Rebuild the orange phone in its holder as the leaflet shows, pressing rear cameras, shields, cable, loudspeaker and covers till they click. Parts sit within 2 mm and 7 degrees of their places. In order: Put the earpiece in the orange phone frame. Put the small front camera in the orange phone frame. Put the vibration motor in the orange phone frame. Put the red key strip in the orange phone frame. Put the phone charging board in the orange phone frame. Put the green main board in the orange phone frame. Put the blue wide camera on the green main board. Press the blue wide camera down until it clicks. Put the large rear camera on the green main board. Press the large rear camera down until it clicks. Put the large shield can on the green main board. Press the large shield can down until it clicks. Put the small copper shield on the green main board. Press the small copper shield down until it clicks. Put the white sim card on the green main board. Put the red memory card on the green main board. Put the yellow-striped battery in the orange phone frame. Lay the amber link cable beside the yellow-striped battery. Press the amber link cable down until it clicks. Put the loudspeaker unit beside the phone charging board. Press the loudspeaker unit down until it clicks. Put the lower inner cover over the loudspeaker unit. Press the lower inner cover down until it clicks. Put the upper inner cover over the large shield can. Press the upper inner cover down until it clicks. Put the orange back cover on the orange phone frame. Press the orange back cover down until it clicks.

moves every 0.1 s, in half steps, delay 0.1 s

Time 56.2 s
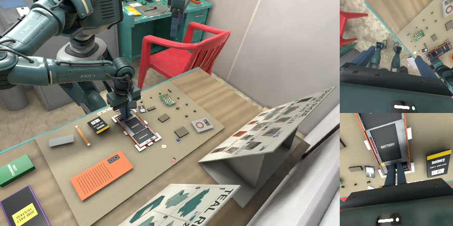C545 R476648385500600501423500436006e410575353 L519586450500600501473500404110e521542524

hold
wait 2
R500502500500500500510
R500502500500500500506
hold
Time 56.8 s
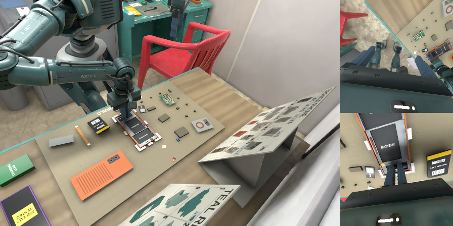C545 R477648385500600501423500436012e411575353 L519586450500600501473500404110e521542524

hold
R500500500
hold
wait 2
R500490500
